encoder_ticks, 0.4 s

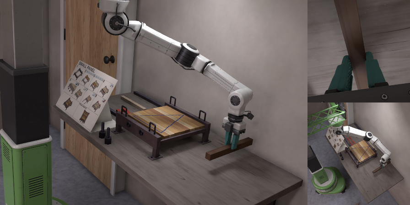R joints 25 69 100 47 -80 -69 103, 674 -483 93, 0 0 -100, 1 -100 0, 27. Torso joints 600. Base. Camera -605 -1427 842, 60 72 -35, 78 -62 8
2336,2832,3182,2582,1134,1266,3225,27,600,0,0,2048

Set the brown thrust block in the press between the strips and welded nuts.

2320,2855,3183,2621,1126,1244,3207,0,599,0,0,2048
